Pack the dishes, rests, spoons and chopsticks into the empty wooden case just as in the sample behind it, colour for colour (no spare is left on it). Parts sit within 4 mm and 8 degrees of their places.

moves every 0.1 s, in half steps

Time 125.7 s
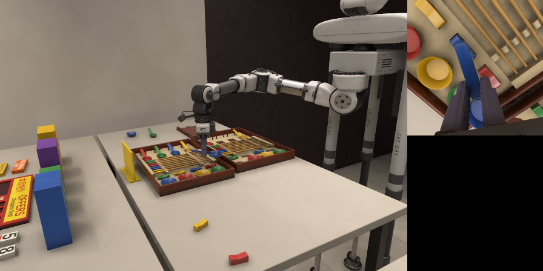C517 R497601526499600500505500600014e562542590

R538502630501540498500
R538500630501540498500
R538500630501540498500
R536500629500540500500
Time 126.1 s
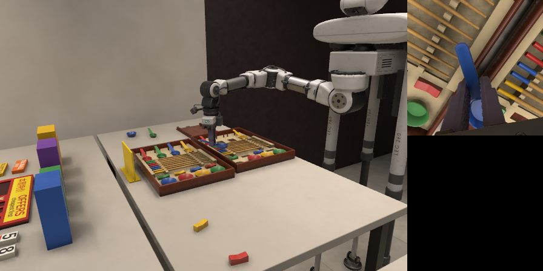C517 R505602553500600499534501594014e578540607

R537500627500540500500
R539500628501540498500
R538500630501540498500e579502545
R538500630500540500500e577506540
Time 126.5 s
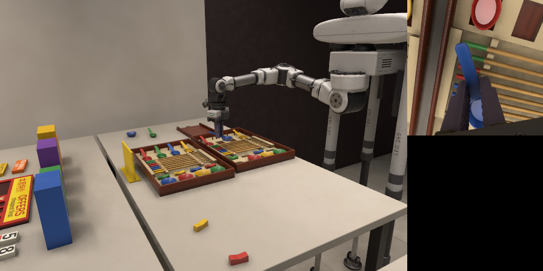C517 R513602580500600499560500580014e595540618

R536500629500540500500
R537502627503540499500
R536506625503538499500
R531516610500534500500
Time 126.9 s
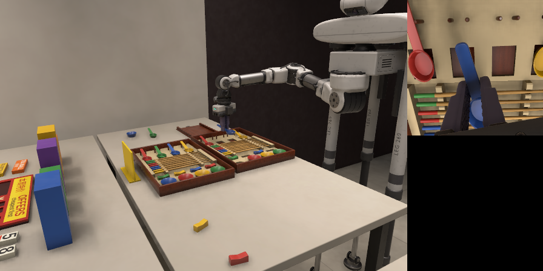C517 R521602607500600500580500560014e610540624

R525524588500530500500
R515530554500520500500
R508528523502510501500
R502518505
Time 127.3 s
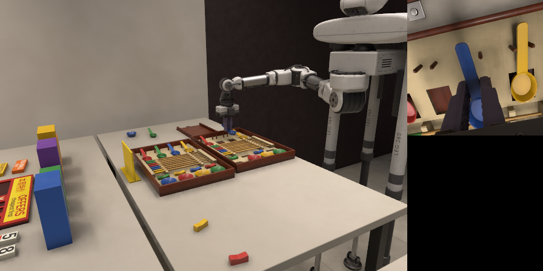C517 R525608620500600500588500547014e615543626

R500506500500502500500
hold
hold
hold
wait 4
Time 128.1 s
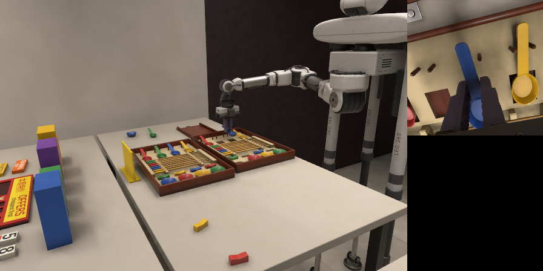C517 R525609620500600500589500546014e615543626

R500512500
R500526500
R500534500
R500532500
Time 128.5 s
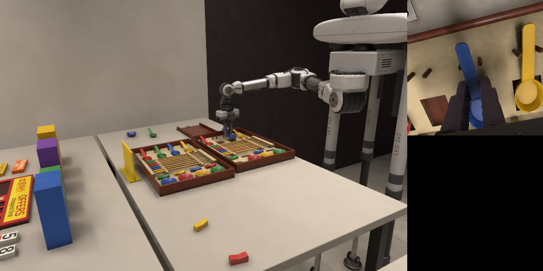C517 R525613620500600500589500546014e615545627

R500524500
R500516500500500500510
R502508501500500500508
R500504500
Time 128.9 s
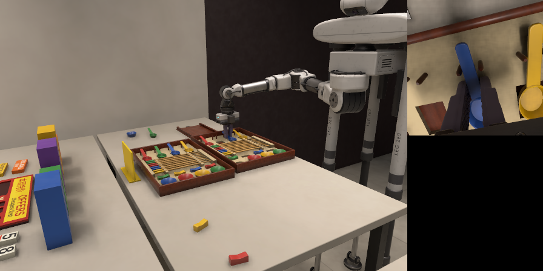C517 R525617620500600499589500546015e614547627

hold
hold
hold
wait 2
R502486501
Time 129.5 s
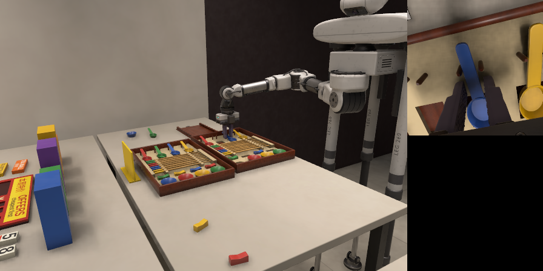C517 R525617620500600499589500546022e614547627

R502470501
R499452502
R498444499
R500452500
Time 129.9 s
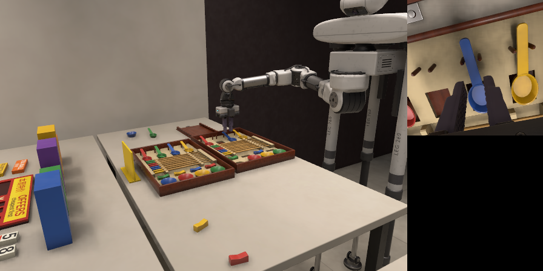C517 R525607620500600500589500546022e615543626

R500468500501500498500
R500484500
hold
hold
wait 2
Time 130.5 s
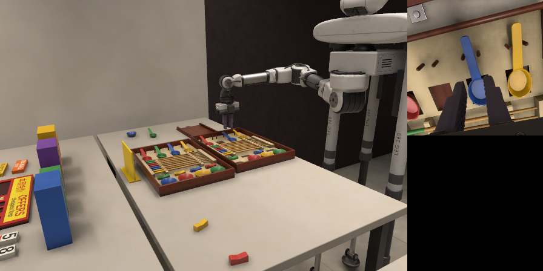C517 R525604620500600500589500546022e615540626

hold
R499502502
hold
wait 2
B504498500
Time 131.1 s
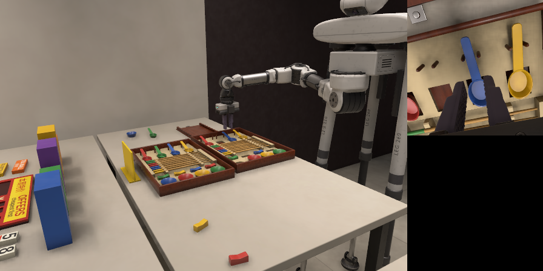C517 R525604620500600500589500546022e615541626

B515492501
B529485502
B540481502
B542480502
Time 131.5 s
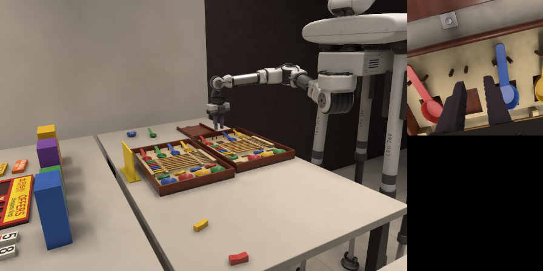C517 R510604619500600500589500546022e603541625

B534484501
B518491501
hold
hold
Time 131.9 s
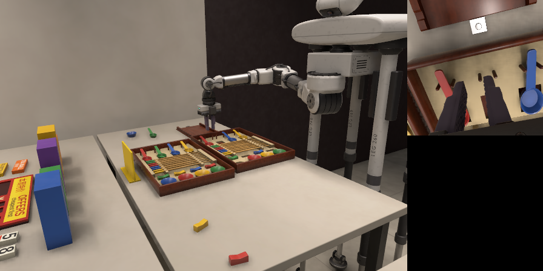C517 R503604618501600500588500547022e592541625

hold
hold
hold
hold
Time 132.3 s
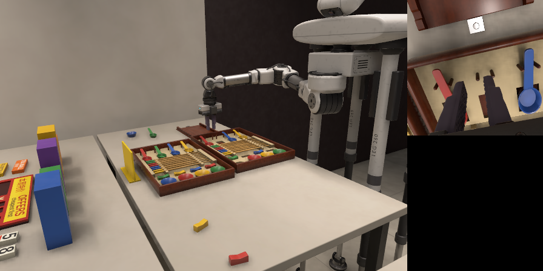C517 R503604618500600500588500547022e593541625

R498498473500492500500
R498498441499482502500
R495498405499472502500
R495498384500466500514
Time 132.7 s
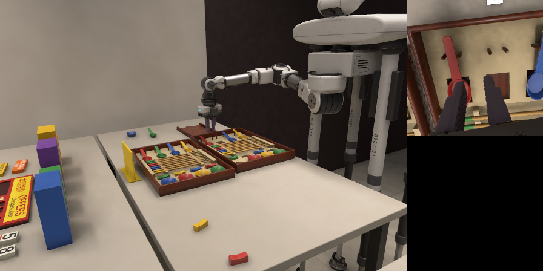C517 R502604604500600500581500559022e592540624

R493500368500462500500
R494500364500462500500
R494500366500462500500
R494498366500460500500
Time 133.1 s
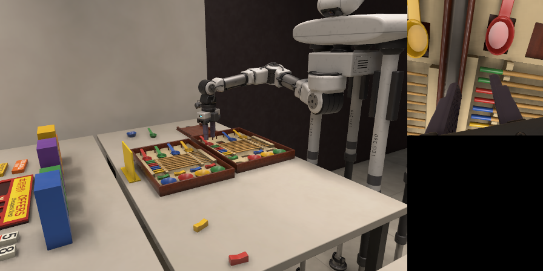C517 R501604576500600501561500579036e582538621

R494500366498460499500
R496500367498460499500
R496500367498462499500e423506456
R494498366500462500500e418508447
